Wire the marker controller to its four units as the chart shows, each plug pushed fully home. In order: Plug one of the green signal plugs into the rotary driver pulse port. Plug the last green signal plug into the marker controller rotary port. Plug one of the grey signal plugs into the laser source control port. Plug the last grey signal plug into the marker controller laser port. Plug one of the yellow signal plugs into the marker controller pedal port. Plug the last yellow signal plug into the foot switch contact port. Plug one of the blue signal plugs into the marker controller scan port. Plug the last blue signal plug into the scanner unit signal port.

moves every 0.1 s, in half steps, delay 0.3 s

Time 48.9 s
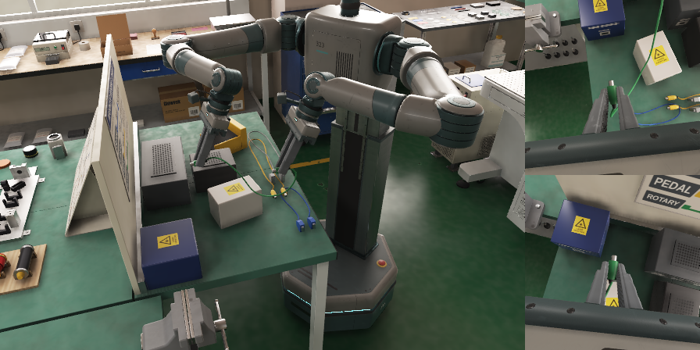C535 R444672520461591484464501593016e425613603 L506670503459591490475500597016e603612462

R410492600 L453496557
R416492594502504501500 L459496550499496502500
R430492577502504501500 L467496540
R450494557502504501500 L475498531
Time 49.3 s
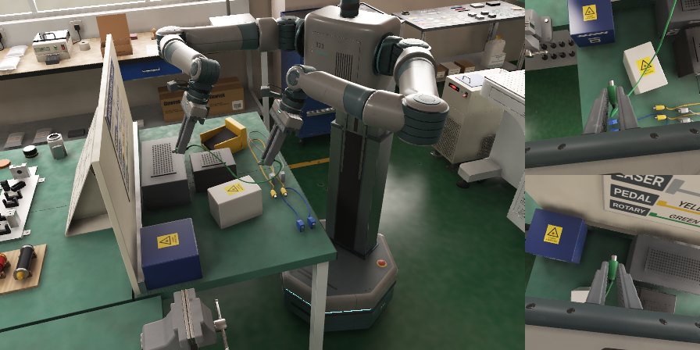C535 R427671537461591486467501594016e418612624 L496670514460591488472500596016e586611465

R472494532 L486498519502498501500
hold
R500496503
L503498500500500500500
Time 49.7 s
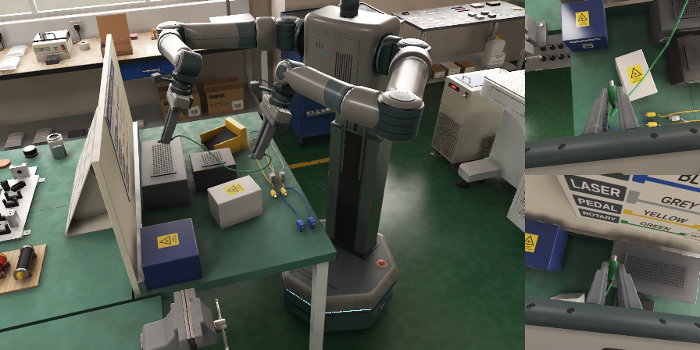C535 R414670551460591487469501595016e415613641 L489670522460591487470501596016e575611469

hold
hold
L504498501
hold
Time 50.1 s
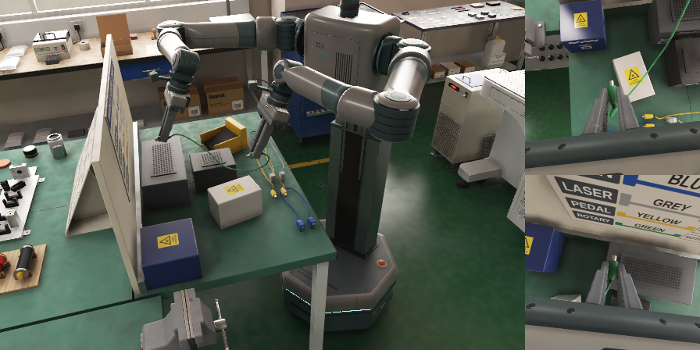C535 R412670552460591487470500595016e415613643 L488670523460591487470500595016e573611469

R506498500
hold
hold
hold
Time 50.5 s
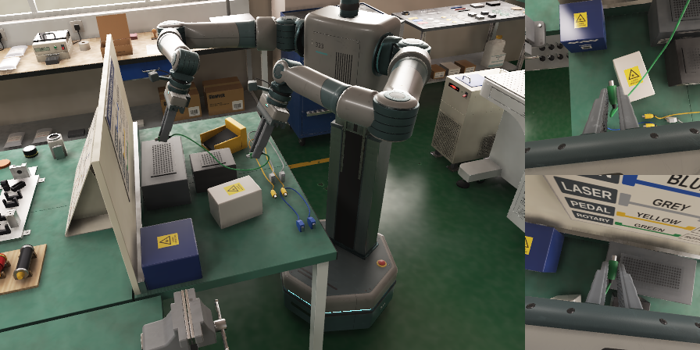C535 R412670553460591487470500595016e415613643 L488670523460591487470500595016e573611469

B499499499
B494496498
B485490497
B474482496
R505494510 B464474495
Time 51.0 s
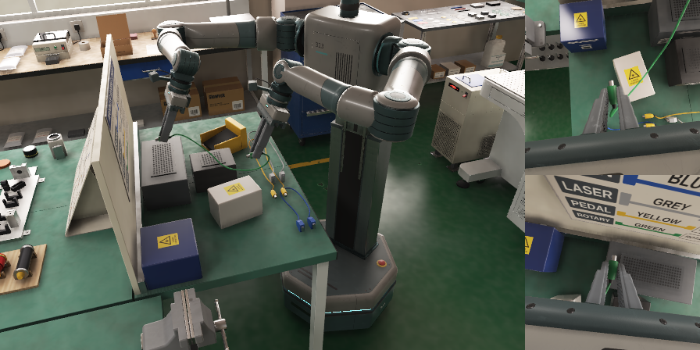C535 R412670553460591487470500595016e415613643 L488670523460591487470500595016e573611470

B455468493
B450464492
B447462491
B447462491
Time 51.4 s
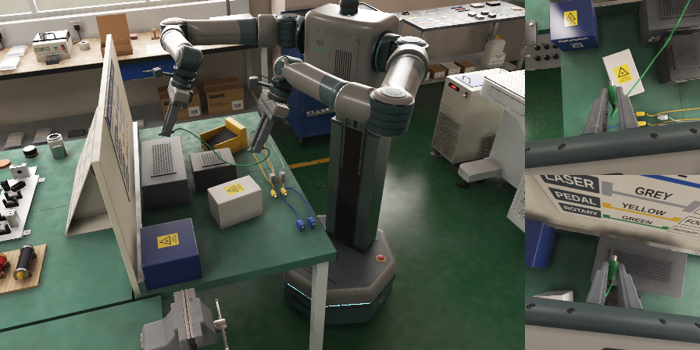C535 R413670562460591488471499596016e417613657 L489670531460591488471499596016e573611481

B448464491
B453467492
B460472493
B469478495
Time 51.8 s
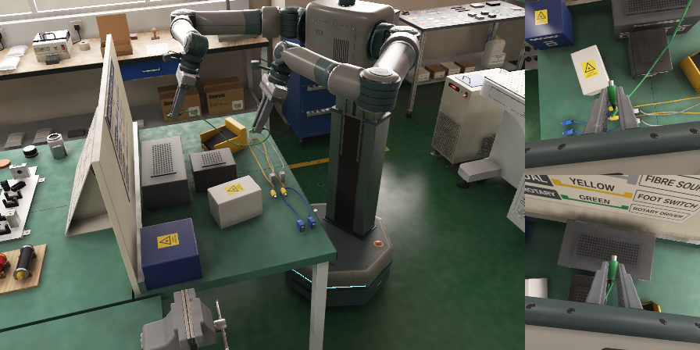C535 R414670593460591488473500596016e421613687 L489669561460591488473500596016e572611508

B479485496
B490492498
hold
hold
